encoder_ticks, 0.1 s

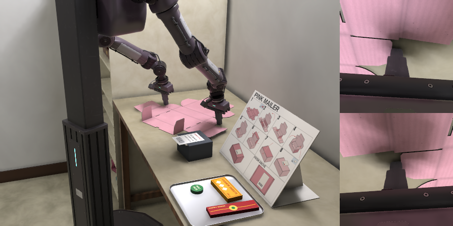R joints 26 13 -40 42 -27 -42 56, 530 -185 14, 20 0 -98, 0 100 0, 0. L joints 24 12 -33 43 -23 -44 48, 531 187 14, 20 0 -98, 0 100 0, 0. Torso joints 946. Base. Camera -938 -1311 827, 65 65 -38, 71 -71 0
2349,2201,1597,2523,1746,1575,2683,0,2321,2183,1668,2535,1786,1545,2598,0,946,0,0,2048

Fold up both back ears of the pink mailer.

2348,2196,1594,2527,1749,1570,2685,1,2320,2177,1665,2538,1791,1540,2599,0,945,0,0,2048
